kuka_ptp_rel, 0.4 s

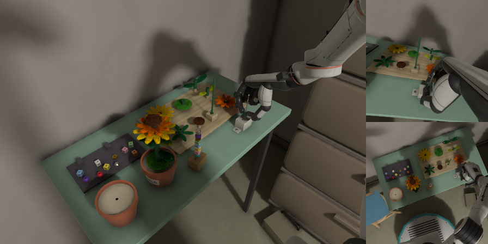R joints 57 41 97 -104 -52 108, 519 -399 810, 7 33 -94, 98 -21 0, 0, tips 25 50 155, 26 80 157, 9 63 92, -14 60 82, -31 58 75. Torso joints 497. Base. Camera 156 181 1368, 57 -48 -67, -65 -76 -2

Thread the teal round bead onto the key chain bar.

PTP_REL {A1 -0.02, A2 1.01, A3 -0.34, A4 0.52, A5 0.38, A6 -0.96}
GRIP(0.0)
SET_thumb({thumb_x -0.9, thumb_y -4.6, thumb_z 2.4})
SET_index({index_x -0.9, index_y 4.3, index_z 1.9})
SET_middle({middle_x 0.0, middle_y 0.0, middle_z 0.5})
SET_ring({ring_x 0.1, ring_y -0.2, ring_z 0.9})
SET_little({little_x 0.1, little_y 0.0, little_z 1.1})
